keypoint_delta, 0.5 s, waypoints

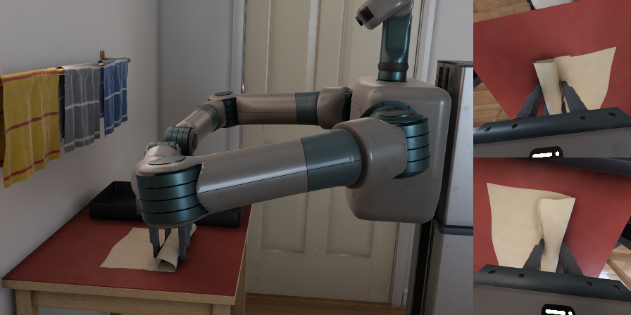R -133 523 1268, -1 99 -14, 99 0 -10, 38. L -144 521 1194, 3 97 26, -99 0 11, 52. Base. Camera 539, 1 23 97, 100 -3 0

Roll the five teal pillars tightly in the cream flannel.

R501500500505500500496500501 L499466495 B500500500
